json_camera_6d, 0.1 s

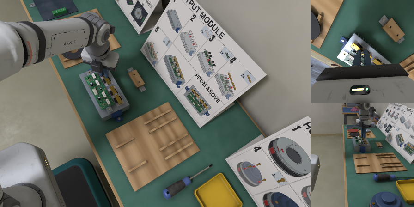R -190 -111 757, -11 40 91, 96 27 0, 8. Camera 1581, 11 -40 -91
{"arm": {"position": [-0.190, -0.111, 0.757], "rotation": [0.245, -0.879, 0.409, 0.964, 0.268, -0.004], "gripper": 0.008}}

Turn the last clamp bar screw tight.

{"arm": {"position": [-0.189, -0.111, 0.756], "rotation": [0.252, -0.876, 0.410, 0.962, 0.274, -0.007], "gripper": 0.000}}
